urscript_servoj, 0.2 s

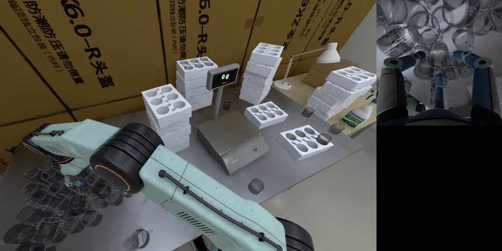R joints -46 51 55 -7 68 103, 441 474 923, 0 -1 -100, 58 -81 1, 62, tips 0 -39 146, 34 20 146, -34 19 146. Torso joints 257. Base. Head -22 47. Camera 48 180 1505, 63 -26 -73, -38 -93 0
servoj([-0.8078, 0.8950, 0.9581, -0.1234, 1.1926, 1.7977])
rq_move(143)
set_thumb([0.000, -0.039, 0.146])
set_index([0.034, 0.020, 0.146])
set_middle([-0.034, 0.019, 0.146])
set_torso([0.257])
set_base([0.000, 0.000, 0.0000])
set_head([-0.3867, 0.8198])

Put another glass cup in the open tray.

servoj([-0.8056, 0.9077, 0.9835, -0.1248, 1.1528, 1.7973])
